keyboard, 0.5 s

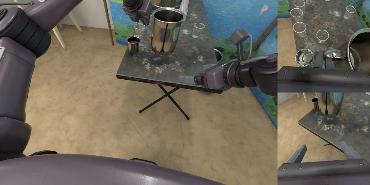R 195 320 307, -36 66 66, 88 0 48, 100. L 32 287 598, 37 78 50, 85 -7 -52, 5. Camera 487, 0 82 58, 100 0 0

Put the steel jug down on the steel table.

R> r1 L> d44 f67 s7 e4 x5
